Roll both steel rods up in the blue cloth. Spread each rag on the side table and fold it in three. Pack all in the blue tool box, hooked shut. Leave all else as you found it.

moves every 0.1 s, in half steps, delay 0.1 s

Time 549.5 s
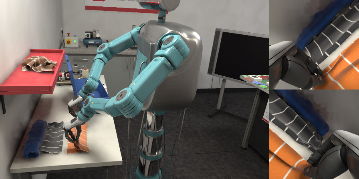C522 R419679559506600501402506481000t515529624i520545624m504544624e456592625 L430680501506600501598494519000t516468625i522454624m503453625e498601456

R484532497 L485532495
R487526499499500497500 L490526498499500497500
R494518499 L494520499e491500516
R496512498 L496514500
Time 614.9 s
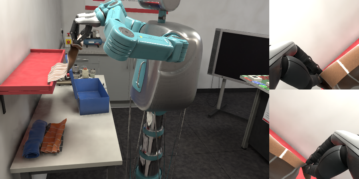C522 R427555557460591491411459482000t515534624i520546624m504544623e450533636 L438555504459591493590542515000t514464623i522453625m506458622e489541441

R509582504 L508582506
R509584504 L508584506
R509588504e494544499 L509586504
R507590503e493544495 L507588503500498500500e500546500
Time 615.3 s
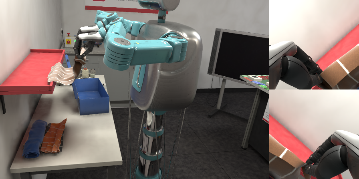C522 R429570558460591491410459482000t515534624i520546624m504544623e448542636 L440570505460591493590541516000t514464623i522453625m506458622e489550440

R504588502500502500500e493548495 L505590502e501544503
R502586501e494550493 L503586503e504546500
R502586501499500502500e498554495 L500586500499500502500e508552501
R498584499499500506500e500554496 L496584498499500506500e510552502
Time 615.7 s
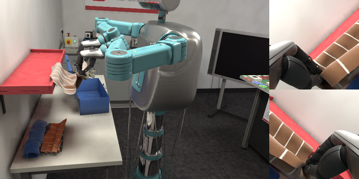C522 R431591558460591492410459483000t515534624i520546624m504544623e447552635 L441591506460591493590541517000t514463623i522453625m506458622e489560440

R494584499499500508500e502552495 L494584499499500508500e512560503
R489584500499500508500e504552495 L489584500499500508500
R487582501499500508500e506548496 L487582501499500508500
R485572500499500508500m501496498e506542496 L485570500499500508500
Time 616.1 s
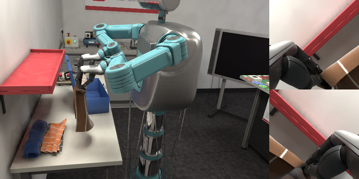C522 R429609558455589491412455484000t515534624i520546624m504544623e447563634 L439608506455589492587545517000t514464623i522453625m506458622e491572441

R487558499e504532495 L487558499499500506500
R492540499498500504500e502520495 L490542498
R494524499 L495526498499500502500
R496512500 L496512498
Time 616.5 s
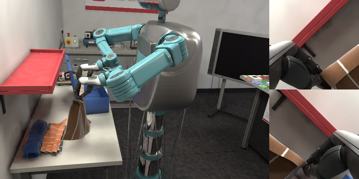C522 R427621558452587490414451484000t515534624i520546624m505541621e448570633 L437621506452587491585549516000t514464623i522453625m506458622e493579442

hold
hold
hold
hold
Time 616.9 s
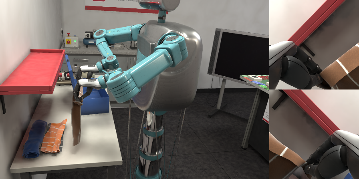C522 R426623558451587490415450484000t515534624i520546624m505540621e449571633 L436623505451587491585550516000t514464623i522453625m506458622e493580443

hold
L500498500
hold
hold
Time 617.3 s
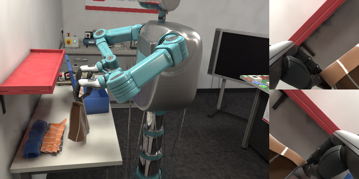C522 R426623558451587490415450484000t515534624i520546624m505540621e449571633 L436623505451587491585550516000t514464623i522453625m506458622e493580443

hold
hold
hold
hold
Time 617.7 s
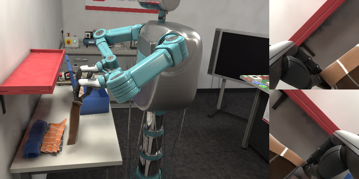C522 R426623558451587490415450484000t515534624i520546624m505540621e449571633 L436622505451587491585550516000t514464623i522453625m506458622e493580443

hold
hold
hold
hold
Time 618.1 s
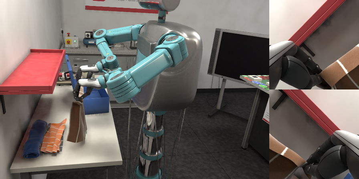C522 R426623558451587490415450484000t515534624i520546624m505540621e449571633 L436622505451587491585550516000t514464623i522453625m506458622e493580443

hold
R492502499500500504500 L492500499500500504500
R484504497499500506500 L484504497499500506500
R476506494499500508500 L476508496499500508500
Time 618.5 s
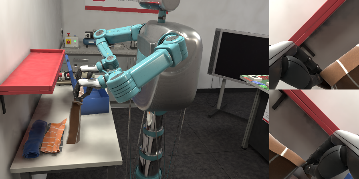C522 R425623558450586490415449484000t515534624i520546624m505540621e449571632 L435622505450586491584551517000t514464623i522453625m506458622e493580443

R470510493497500512500 L469510495498500510500
R464514493498498514500 L465514495496502514500
R460518491499498513500 L461518494498500514500
R460522491499500513500e498508486 L461522494499500513500
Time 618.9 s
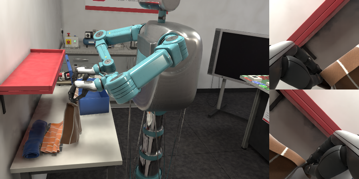C522 R419625556444582489420443485000t515534624i520546624m505540621e449573632 L429625504444582489581557515000t514464623i522453625m506458622e493581444

R464526493498500510500 L464526493498500510500
R472530494 L470530493e495508511
R484536497 L482536496500500500500e496508509
R502536501500500496500 L502538501502500495500e502510505
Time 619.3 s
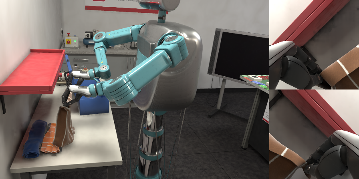C522 R411630555439578488423438485000t515534624i520546624m505540621e449575629 L421630503438578488576563515000t515464623i522453625m506458622e492584446

R520536504502500490500 L520536504502500490500e506512501
R528534506504500486500 L530532507504500486500e507510499
R533532506503500484500 L533532506503500484500e508508497
R533532506502500486500 L531532505502500486500e507508499
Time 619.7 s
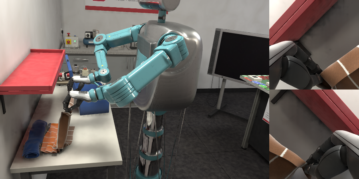C522 R414638555443582489420442484000t515534624i520546624m505540621e450578628 L424638503443582489580558516000t515464623i522453625m506458622e493586447

R530532507502500486500 L531532505502500486500
R530532507504500486500 L532532507504500486500
R530532507504500486500 L530532507504500486500
R531532505501500487500 L531532505501500487500
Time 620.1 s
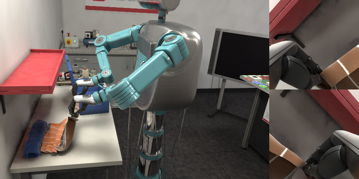C522 R421645557452587491414451483000t515534624i520546624m505540621e451581629 L431645505452587491586549517000t515464623i522453625m506458622e494588447

R531532505501500487500 L531532505501500487500
R532532507504500486500e503510497 L533532506504500486500
R532532507504500486500e502508496 L530532507504500486500e504506502
R531530505502500486500e503510497 L530532507501500487500e501506503
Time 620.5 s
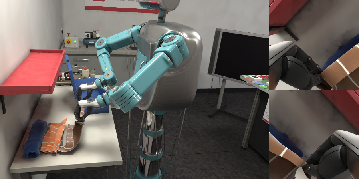C522 R428652558461592493410460482000t515534624i520547624m505540621e452584629 L438652506461592493590540517000t514463623i522453625m506458622e496591447

R531532505502500486500e505512498 L530532507501500487500
R531532505502500486500 L533532506502500486500
R530532507504500486500 L531530505504500486500
R530530507504500486500 L530530507504500486500
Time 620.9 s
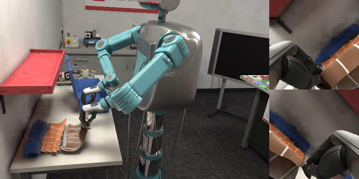C522 R435659559470595494406470482000t515534624i520547624m505540621e453586628 L445659507470595494593531518000t514463623i522453625m506458622e497593448

R530530507502500486500 L530532507502500486500
R531532505502500486500 L530532507502500486500
R532532507504500486500 L531532505504500486500
R533530506504500486500e504510495 L533532506504500486500e503506503
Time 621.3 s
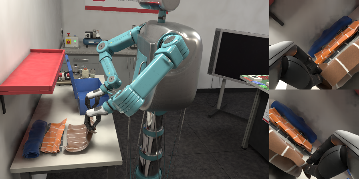C522 R442665561480598496404480481000t515534624i520547624m505541621e455589629 L452665509479598496596521518000t514463623i522453625m506458622e499596448

R533532506502500486500e504508495 L533530506502500486500
R530532507502500486500e505510498 L530530507503500484500
R530530507502500486500e507512499 L530532507503500484500
R533530506503500484500e505510498 L532532507503500484500
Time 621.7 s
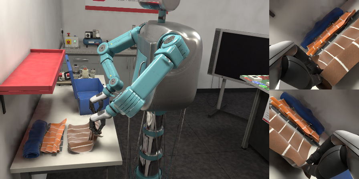C522 R449672562490599498402490481000t515534624i520547624m505541622e456592628 L459672510490599498598510519000t514463623i522453625m506458622e500597449

R531530505503500484500 L533530506503500484500
R526526505504500486500 L527526503504500486500
R520520504502500490500 L521520503502500490500
R516516503501500492500 L514514502501500494500
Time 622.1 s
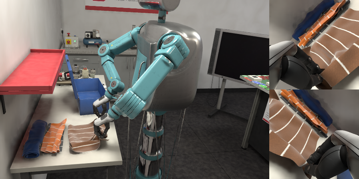C522 R455678563501600500402501481000t515534624i520547624m505541622e457594628 L465678511501600501598499519000t514463623i522453625m506458622e501599450

R510510502 L510510502501500494500
R504504502501500498500
hold
R500500500 L500500500
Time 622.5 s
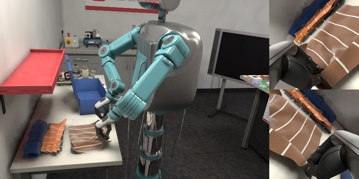C522 R458681564504600501402505481000t515535624i520547624m505541622e458595628 L468681512505600501598495519000t514463623i522453625m506458622e502600450

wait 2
R503500499 L504500502
R509502500 L510502502
R515504500 L519502502
R522504501499500497500 L526504501
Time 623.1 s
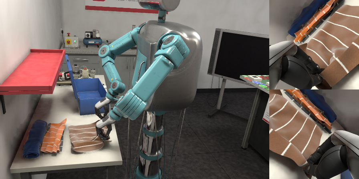C522 R459681564505600501402505481000t515535624i520547624m505541622e458595627 L469681512505600501598495519000t514463623i522453625m506458622e502601450

R527504499 L533504499501500498500
R529506500501500498500e504510491 L535504500
R531508498502500496500e505510489 L537504501501500498500
R531508498e508512492 L539506502
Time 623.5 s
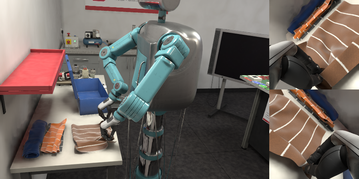C522 R464682564506600501402506481000t515535624i520547624m505541622e460598627 L475682512506600501598494519000t514463623i522453625m506458622e505602449

R531506498e510514493 L538506499501500498500
R531506498501500498500e510514493 L538506499
R527506499e509512495 L533504499501500498500
R521506498e507510494 L529504500499500497500
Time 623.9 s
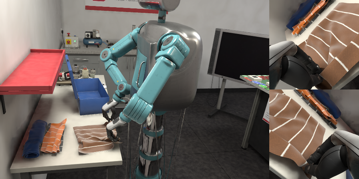C522 R471683563508600502402508481000t515535624i520547624m505541622e461600625 L483683512507600502598493519000t514463623i522453625m506458622e508604448

R513504499 L522504501
R511504500499500497500 L514502502
L508502501
R503502499
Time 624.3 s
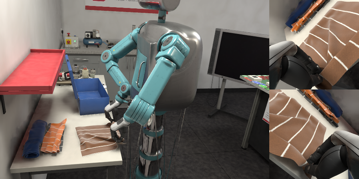C522 R474684563508600501402509481000t515535624i520547624m505541622e463602625 L488683512508600502598492519000t514463623i522453625m506458622e510605448

hold
hold
hold
R497502501 L494502499
R496504500 L490506498e489494500
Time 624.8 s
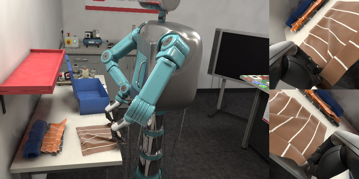C522 R475685563509600501402509481000t515535624i520547624m505541622e463602625 L488684512508600502598492519000t514463623i522453625m506458622e511605448

R491506500502500501500 L484510497501502498500
R488508501501500503500 L477512498
R485510500 L471512496500500500500
R484512502498502504500 L469512495501500503500
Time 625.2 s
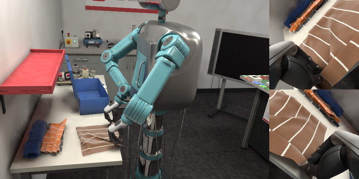C522 R473686563508600502402508481000t515535624i520547624m505541622e463602624 L484686512509600502598491518000t514463623i522453625m506458622e508604449

R481512498500500504500 L469512495500500504500
R481512498500500504500 L467512496498500505500
R479510497499500506500 L467512496499500506500
R483510499497500507500 L469510495499500508500
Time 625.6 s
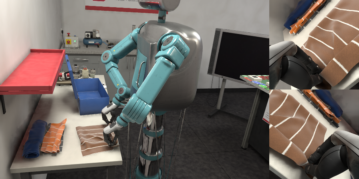C522 R468689563505600502402505481000t515535624i520547624m505541622e463603624 L478688511506600501598494518000t515463623i522453625m506458622e507604450

R487508499497500507500 L474508495499500508500e492500509
R489506500499500508500 L479508497499500508500
R492506499 L484506497
R496504500e497500492 L492504499499500502500
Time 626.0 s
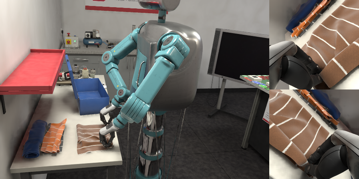C522 R465690563500600500402500481000t515535624i520547624m505541622e464603624 L472690510500600500598500518000t514463623i522453625m506458622e506604452

R497502501499500502500 L494502499499500502500
hold
hold
R500502500
Rt503522492 Lt503481493
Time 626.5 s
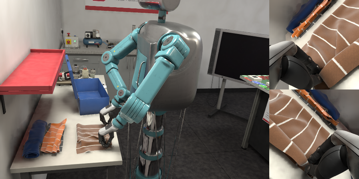C522 R465690563499600500402499481000t515535624i520547624m505541622e463603623 L471690510499600500598501518000t514463623i522453625m506458622e506605452

R499502502t502518494i499490495m500503501 L501502498t502485495i498511495m499499500
R497504503t501501499i501510502m499519505 L502502496t501502500i500493501m498484504
R496504505t501485501i502524502m498536506 L501502494t500519502i501474502m500471504
R496502505t502478501i502527501m499537505 L501502494t500523502i499472501m499467503
R498500505t500479501i502522499m500522499 L501502494t500521501i499478500m500478500
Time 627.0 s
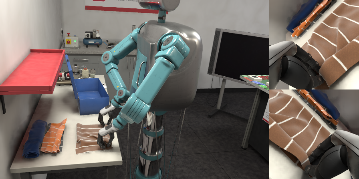C522 R464691563499600500402499481018t515530624i520562627m503565627e464603623 L471691509499600500598501518017t515471624i523439627m505439626e506605452

R498498505t500489500i501513499m501508498 L502500495t500510499i498487498m499488499
R495498507 L502500495t501503500i499495499
R496500505i500502500 L501500494
R497500503 Lm500499500
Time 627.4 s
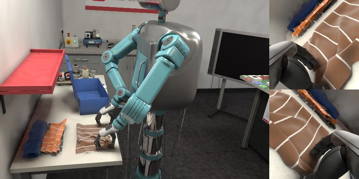C522 R464691565499600500402499481050t515514624i521579626m504579625e463603625 L472691508499600500598501518049t515486624i521421625m504422625e507604451

R499500502
hold
hold
R500498500 L500498500
R500490500 L500490500499500502500
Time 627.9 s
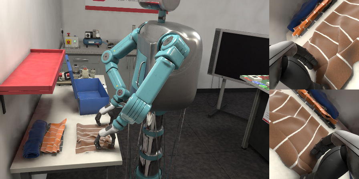C522 R463691565499600500402499481050t515514624i521579626m504579625e463603625 L471691507499600500598501518050t515486625i521421625m504421625e507604450

R500478500501500503500 L501478498
R500466500500500504500 L500466500500500504500
R497458501499500506500e489484506 L501458498499498508500e497486488
R491454500498500510500e486482507 L497454497498498510500
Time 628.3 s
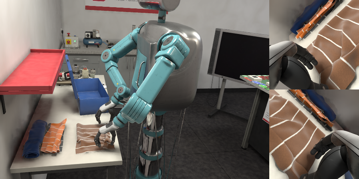C522 R463685565496600500402497481050t515514624i521579626m504579625e463601626 L471685507497600500598503519050t515486625i521421625m504421625e507603449

R483454499497500512500e488482508 L492452494497500512500
R477460498498500510500 L489460491498500510500
R475468498499500508500 L488468488499500508500
R478480499499500506500 L489478491499500506500
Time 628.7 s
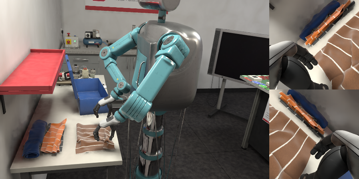C522 R459676565489599498402489481050t515514624i521579626m504579625e460597628 L470676506489599498598511519050t515486625i521421625m504421625e507600446

R484486497500500504500 L492488494498500504500
L496494498499500502500
R498498499 L498498499
hold
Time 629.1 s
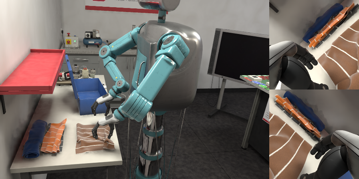C522 R456674564487599498403487481050t515514624i521579626m504579625e459596629 L468674505487599498597514519050t515486625i521421625m504421625e507599444

hold
R485502495499500502500 L486502496499500502500
R468502493 L470502493
R451504487499500502500e488486493 L451504492499500502500
R438508486499500502500e485484489 L439506489499500502500
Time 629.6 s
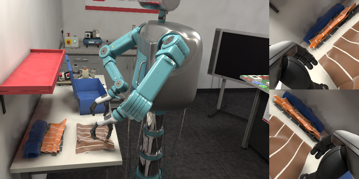C522 R454674564486599498403486481050t515514624i521579626m504579625e459595628 L466674504486599497597514519050t515486625i521421625m504421625e506598444

R428512484498500504500e487486485 L430512485498500504500e476488509
R424514484498500504500e489490484 L424516484500500504500e475490513
R422518483498500504500e490492483 L420520484500500504500e475494517
R427522483498500504500e494498480 L420524484e477500523
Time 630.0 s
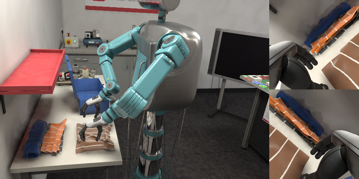C522 R439676560484599497403484481050t515514624i521579626m504579625e456592625 L451676501484599497597517519050t515486625i521421625m504421625e501596446

R430526485e497504477 L421530485498500504500e476504529
R437532490498500504500e501508474 L428536486e478510534
R455536493 L452538490501500503500e488514532
R474538495 L477536497
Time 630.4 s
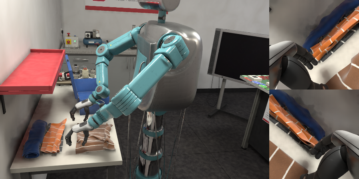C522 R424682557482598496403481482050t515514624i521579626m504579625e455593620 L434683498482598496596519519050t515486625i521421625m504421625e496597453

R488534497 L495530498
R496526498 L498522499
L500514500
R498504499
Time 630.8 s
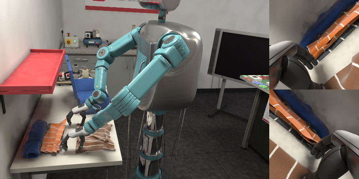C522 R420689557481598496404481482050t515514624i521579626m504579625e457597616 L431689497481598497596519519050t515486625i521421625m504421625e496600457

L500500500
hold
hold
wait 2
R502504501 L500504500
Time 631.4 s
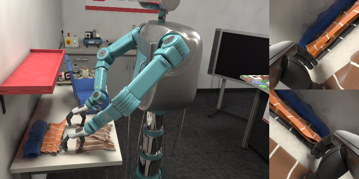C522 R420690556481598496404481482050t515514624i521579626m504579625e457597616 L431690497481598497596519519050t515486625i521421625m504421625e496601457

L500506500
R500506500 L500506500
R496506500 L498506499
R491508500 L493506497
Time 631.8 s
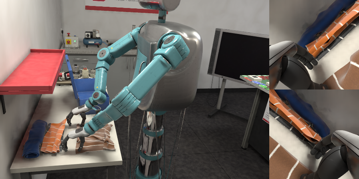C522 R420690556481598496404481482050t515514624i521579626m504579625e458598616 L431690497481598497596519519049t515486625i521421625m504421625e496601458

R483508499 L483506495t500500499
R477506498 L475506491
R472506499 L471506492
R470506500 L469504491
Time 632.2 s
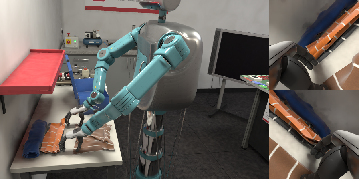C522 R417690556482598496404481481050t515514624i521579626m504579625e457597615 L427690496482598497596519519050t515486624i521421625m504421625e495601459

R471506500 L469504491
R471504500t500501501 L469504491t500500501
R470504498 L469504491
R470504498 L471506492
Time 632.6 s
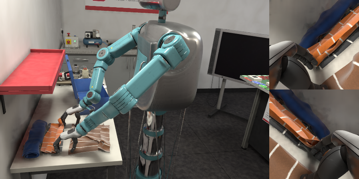C522 R411690556482598496403481482050t515514625i521579626m504579625e457597613 L421690494482598497596519519050t515486624i521421625m504421625e493600461

R474506499 L475506493
R478506499t501501500 L481506494
R485504500 L486506496t501499500
L493506497499500502500
